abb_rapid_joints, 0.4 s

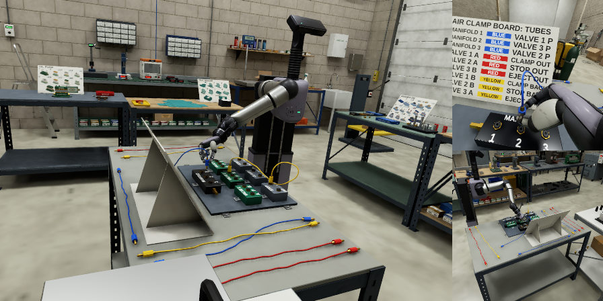R joints 102 -5 -58 104 -22 32 140, 473 -521 111, 66 -8 -74, -12 -99 0, 2, tips 13 29 104, 13 50 105, 6 37 53, -8 35 47. Torso joints 827. Base. Camera 1603 -760 503, -92 26 -29, 24 97 8
MoveAbsJ [101.8,-4.6,-57.6,103.9,-22.3,32.3,140.4], vmax, fine, tool0;
g_MoveTo 2.2;
Set_thumb [12.7,29.0,103.9];
Set_index [13.1,50.4,104.8];
Set_middle [5.7,37.3,53.0];
Set_ring [-8.3,35.5,46.7];
Set_torso [827.0];
Set_base [0.0,0.0,0.0];

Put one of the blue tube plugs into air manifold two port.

MoveAbsJ [100.1,-4.5,-57.4,103.6,-20.5,32.8,139.9], vmax, fine, tool0;
g_MoveTo 0.0;
Set_thumb [13.8,41.9,99.3];
Set_index [15.2,37.8,100.2];
Set_middle [5.6,37.3,53.6];
Set_ring [-8.3,35.0,47.0];
